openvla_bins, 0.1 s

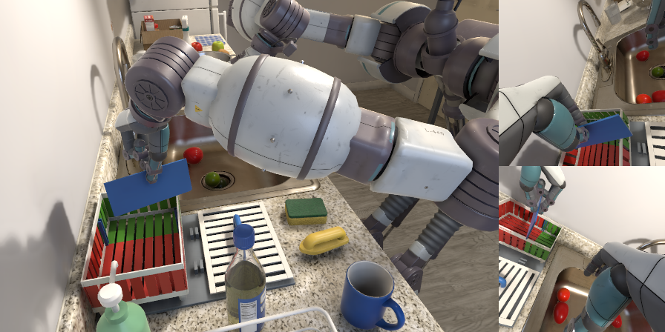R -35 -118 842, 2 83 56, -100 4 -4, 68, tips 21 -2 153, 21 118 155, 9 54 93. L -194 10 660, -6 84 54, 72 42 -56, 0, tips 21 -47 152, 26 -64 155, 9 -56 79. Base. Camera 1496, -1 -83 -55

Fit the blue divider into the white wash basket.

128 128 128 128 128 128 145 128 128 128 128 128 128 128 128 128 121 128 129 127 139 134 0 128 128 128 128 128 128 128 128 128 128 128 128
